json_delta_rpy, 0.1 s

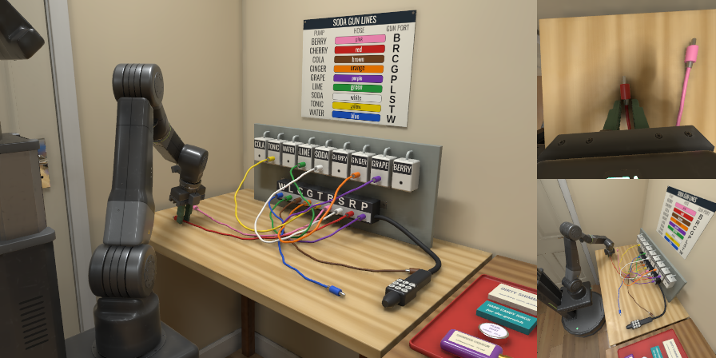R 440 318 15, -2 31 -95, 100 6 0, 19. Base. Camera -368 -861 501, 70 68 -24, 70 -72 1

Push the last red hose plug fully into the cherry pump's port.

{"arm": {"position": {"x": 0.0, "y": -0.3, "z": -0.2}, "rotation": {"roll": 0.1, "pitch": -0.2, "yaw": 0.0}, "grip": 0.00}}
